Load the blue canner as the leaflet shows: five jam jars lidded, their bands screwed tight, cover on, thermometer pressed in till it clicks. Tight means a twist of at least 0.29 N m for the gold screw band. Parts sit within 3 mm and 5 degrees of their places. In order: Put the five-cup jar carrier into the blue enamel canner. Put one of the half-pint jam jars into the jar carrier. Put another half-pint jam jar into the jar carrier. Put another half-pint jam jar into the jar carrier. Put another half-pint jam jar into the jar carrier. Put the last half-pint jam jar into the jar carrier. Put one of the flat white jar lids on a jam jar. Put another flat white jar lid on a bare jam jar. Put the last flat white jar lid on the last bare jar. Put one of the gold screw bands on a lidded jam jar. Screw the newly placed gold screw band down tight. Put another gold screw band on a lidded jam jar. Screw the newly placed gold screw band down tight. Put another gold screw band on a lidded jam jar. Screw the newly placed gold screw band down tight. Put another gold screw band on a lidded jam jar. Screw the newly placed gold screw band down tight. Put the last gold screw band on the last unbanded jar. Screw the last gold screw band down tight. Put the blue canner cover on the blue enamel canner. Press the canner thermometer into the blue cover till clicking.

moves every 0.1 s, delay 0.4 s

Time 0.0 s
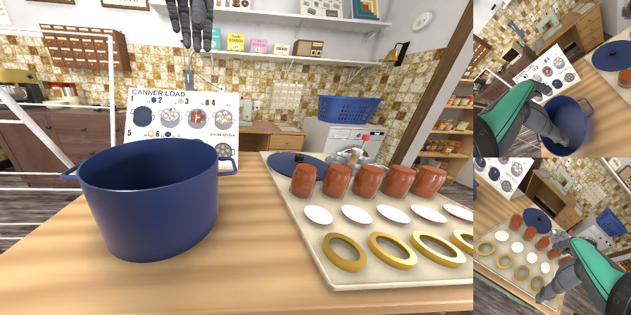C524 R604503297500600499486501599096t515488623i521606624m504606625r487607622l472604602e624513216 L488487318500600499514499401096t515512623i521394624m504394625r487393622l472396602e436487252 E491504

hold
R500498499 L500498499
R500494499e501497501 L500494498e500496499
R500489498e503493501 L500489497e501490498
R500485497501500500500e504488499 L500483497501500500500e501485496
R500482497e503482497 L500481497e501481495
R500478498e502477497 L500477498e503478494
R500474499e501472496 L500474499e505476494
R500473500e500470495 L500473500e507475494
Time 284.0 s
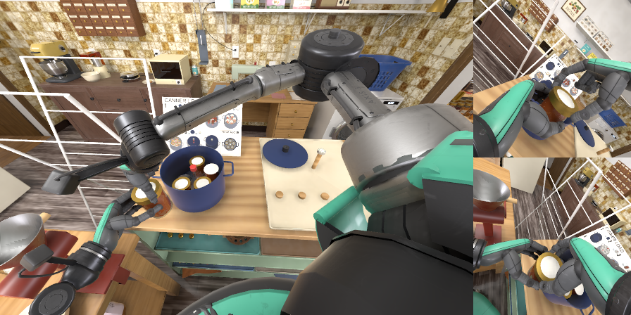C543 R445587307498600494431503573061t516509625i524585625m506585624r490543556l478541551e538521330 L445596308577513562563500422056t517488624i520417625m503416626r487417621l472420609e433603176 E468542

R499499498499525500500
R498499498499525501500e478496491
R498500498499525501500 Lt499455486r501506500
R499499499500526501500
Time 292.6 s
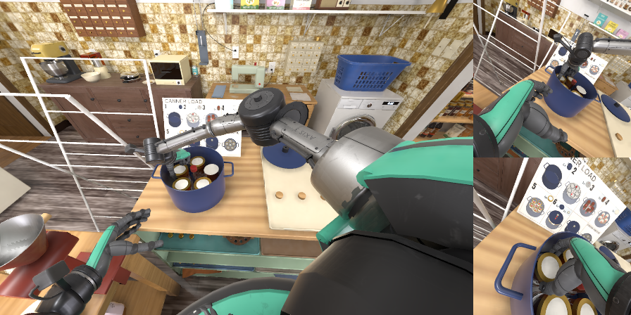C543 R441627362497600500518501598066t516507624i524588626m506589625r490543556l478541551e516544325 L444610295569547554562499422091t515506624i521400625m504400625r487400621l473404606e435599166 E468542

R500489500i500497500m500496500r500500502l500500503
R501477500t500501500r500500502l500500502e503484503
R502461500r500500502
R507450499t500497500i500503500m500503500r500500502l501499502
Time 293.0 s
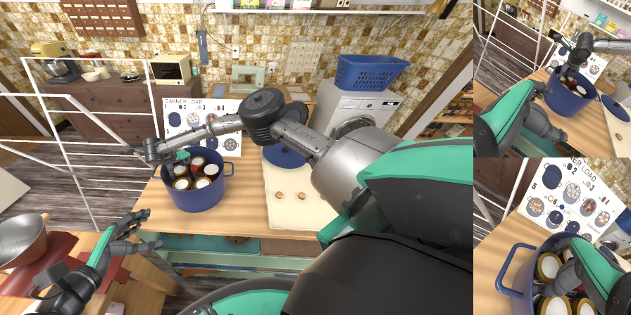C543 R441627362497600500517501598077t515502625i524594626m506595625r490541561l478540554e516544325 L444610295569547554562499422091t515506624i521400625m504400625r487400621l473404606e435599166 E468542

R526454499500499499500r500500502
R548467499499499498500e549475513 Le500501500
R564486500499499498500r500499501e559480511
R571499500499498497500r500499501
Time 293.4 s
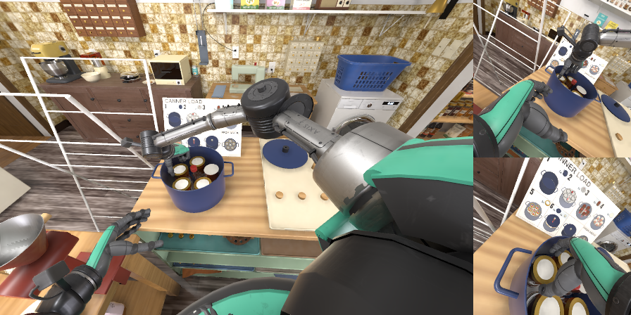C543 R441618362497600500518501598073t515503625i524591626m506591625r490541563l478539558e518538326 L444610295569547554562499422091t515506624i521400625m504400625r487400621l473404606e435599166 E468542

R573507499499498497500
R573508499499498497500
R572509499499498497500e567501490
R572509499500498496500e566503484
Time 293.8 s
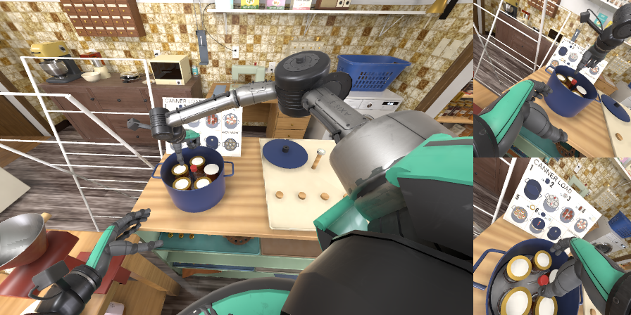C543 R458604362498600500516500599079t515500625i524594626m506594625r490541565l479539559e536528331 L444610295569547554562499422091t515506624i521400625m504400625r487400621l473404606e435599166 E468542

R572508497500498497500e565510477
R573508496499499497500e568520469
R572508495499499497500e566523460
R572509494499498496500e562524450
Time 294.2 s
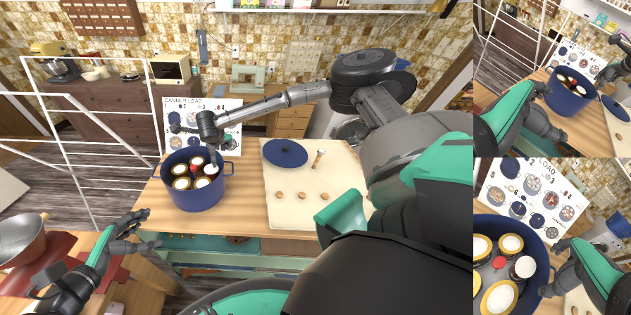C543 R487606361501600499513501599079t515499625i524594626m506594625r490540566l479539559e563528330 L444610295569547554562499422091t515506624i521400625m504400625r487400621l473404606e435599166 E468542

R572508492500498497500
R572508491500499497500
R571508489500499497500
R571508487499498497500
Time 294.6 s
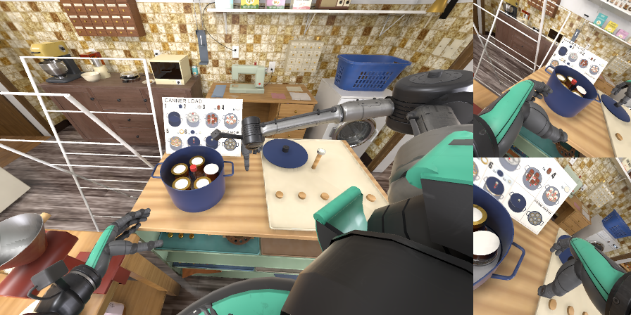C543 R516609359505600499511501599079t515499625i524594626m506594625r490540566l479539559e591534317 L444610295569547554562499422091t515506624i521400625m504400625r487400621l473404606e435599166 E468542

R571508484499498497500e525510424
R570508482500498497500
R569508480500499497500
R569507479500499497500
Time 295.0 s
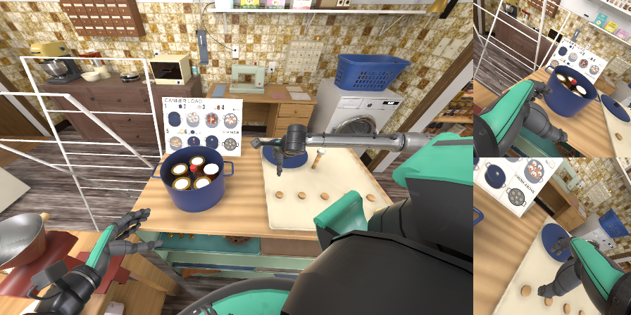C543 R545613356508600499508500600079t515499625i524594626m506594625r490540566l479539559e612542292 L444610295569547554562499422091t515506624i521400625m504400625r487400621l473404606e435599166 E468542

R568507477500498497500e498485442
R567508475500498497500e495475454
R567508473499498498500e494456470
R566507473499498498500e493452483
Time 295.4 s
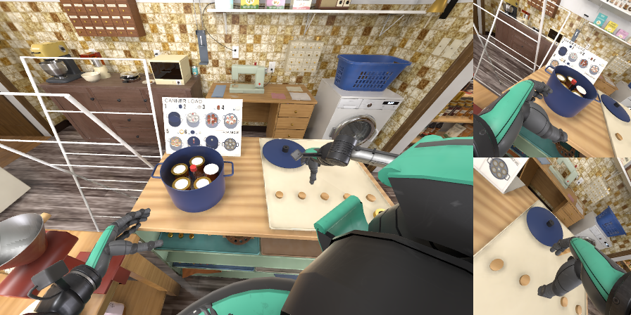C543 R574616349512599499505500600079t515499625i524594626m506594625r490540566l479539559e620544262 L444610295569547554562499422091t515506624i521400625m504400625r487400621l473404606e435599166 E468542

R566506473500498498500e492459490
R565508473500499498500e493467498
R564513473500499498500e495473508
R561519475500498498500
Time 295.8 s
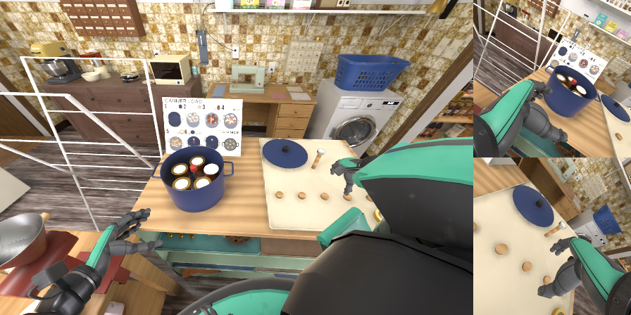C543 R601619339515599500502500600079t515499625i524594626m506594625r490540566l479539559e618533243 L444610295569547554562499422091t515506624i521400625m504400625r487400621l473404606e435599166 E468542

R550529480500498498500
R536535486
R519533493
R507524497500500499500
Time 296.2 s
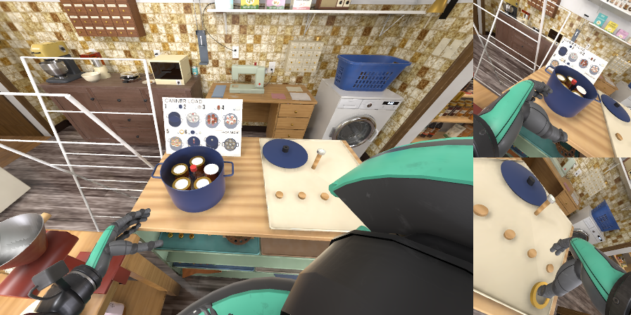C543 R628622328518598500500500600080t515499625i524594626m506594625r490540566l479539559e615518242 L444610295569547554562499422091t515506624i521400625m504400625r487400621l473404606e435599166 E468542

R500512499
hold
R499500500
hold
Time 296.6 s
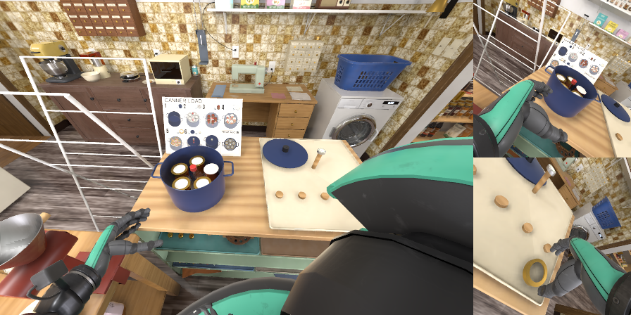C543 R644634321520598500498500600080t515499625i524594626m506594625r490540566l479539559e617522248 L444610295569547554562499422091t515506624i521400625m504400625r487400621l473404606e435599166 E468542

hold
hold
hold
hold
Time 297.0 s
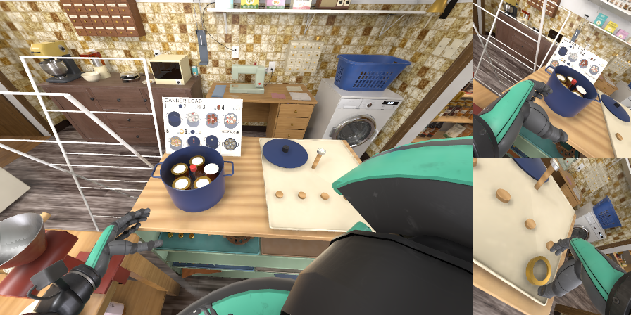C543 R645638321520598500498500600080t515499625i524594626m506594625r490540566l479539559e618526247 L444610295569547554562499422091t515506624i521400625m504400625r487400621l473404606e435599166 E468542

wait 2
R501508499
R503517497t500502500i500498500m500497500
R502521497t500508500i500493500m500492500
R501519499t500511500i500489500m500488500
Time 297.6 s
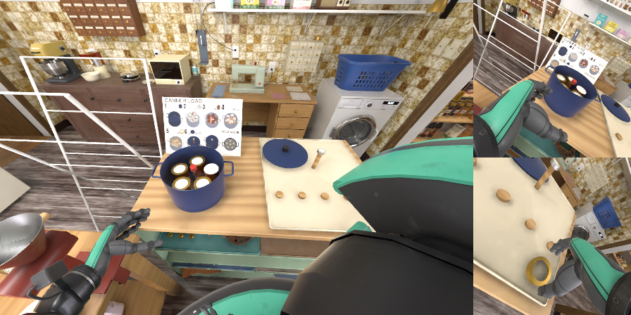C543 R645638321520598500498500600080t515499625i524594626m506594625r490540566l479539559e618526247 L444610295569547554562499422091t515506624i521400625m504400625r487400621l473404606e435599166 E468542

R500511500t500511500i500489500m500488500
Rt500506500i500490500m500494500
R499500500t501511500i500496500m500496499r500500499l500500499
Rt502526498i499491500m500491498r500500497l500500498
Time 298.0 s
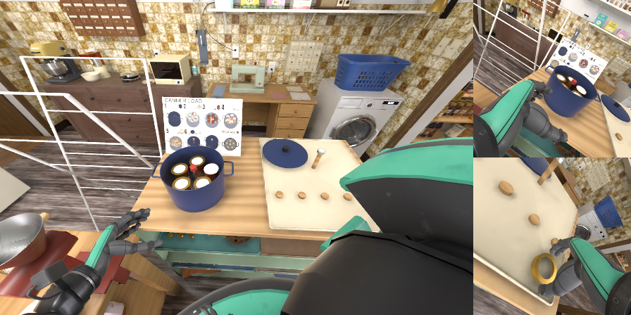C543 R645644320520598500498500600070t515504625i524589626m506589625r490540566l479539559e619531247 L444610295569547554562499422091t515506624i521400625m504400625r487400621l473404606e435599166 E468542

R500499500t503537494i498486499m500486497l501500497
R500491500r500500497
R500481500t503536493i499482498m500483496r500500497l501501497
R500468500
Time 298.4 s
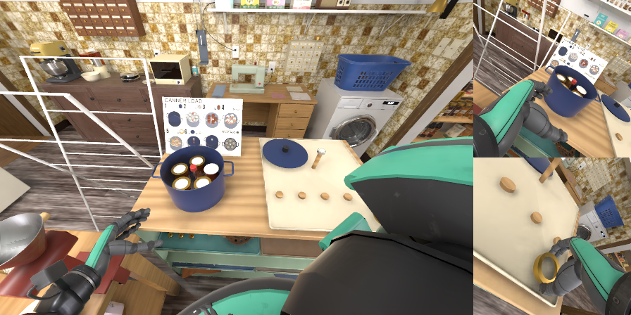C543 R645646320520598500498500600063t514506625i524584626m506584625r490540565l479539559e619534247 L444610295569547554562499422091t515506624i521400625m504400625r487400621l473404606e435599166 E468542

R500456500r500500497l500500498
R500444500i498482498r500501497l500500498
R496437502
R483438509500498501500
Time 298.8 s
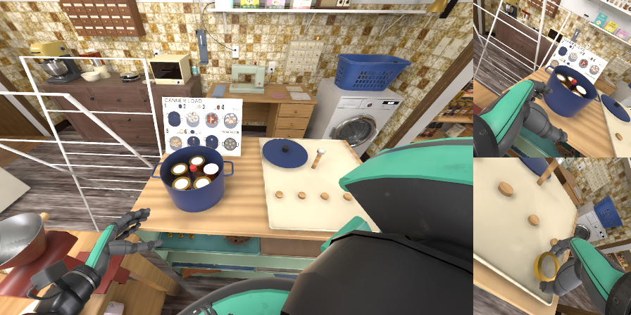C543 R645641320520598500498500600061t515509625i524585626m506584625r490540561l479539555e618530246 L444610295569547554562499422091t515506624i521400625m504400625r487400621l473404606e435599166 E468542

R469445517500495501500r500501498l500501498
R455459524500494500500
R445472529500493500500
R440485531500492501500r500501499l500501499
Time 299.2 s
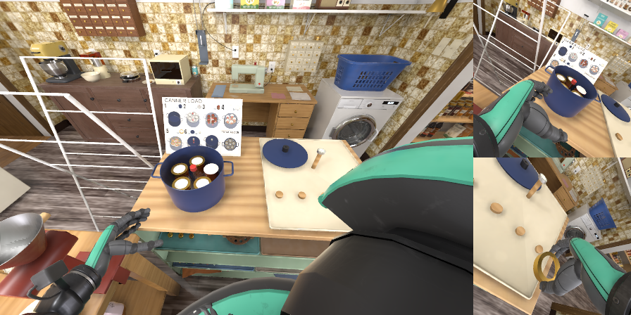C543 R644618321521598500498500600061t515509625i524585626m506584625r490541558l479540553e614509250 L444610295569547554562499422091t515506624i521400625m504400625r487400621l473404606e435599166 E468542

R439492532500491501500
R439497533501492501500
R438499532501492500500
R437499530501491500500
